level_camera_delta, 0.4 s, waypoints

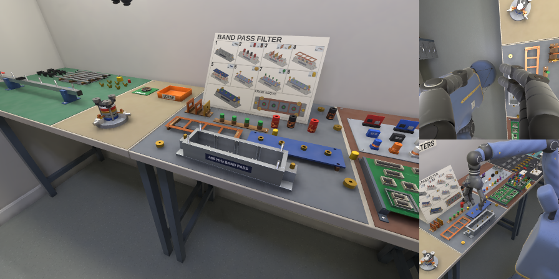R -171 -39 383, -21 97 -11, 54 21 82, 54, tips 0 -45 177, 15 31 178, -15 31 178. Camera 337, 0 57 82, 100 0 0

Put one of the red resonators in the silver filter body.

R550530540490565497476t500517499i500492499m500492499
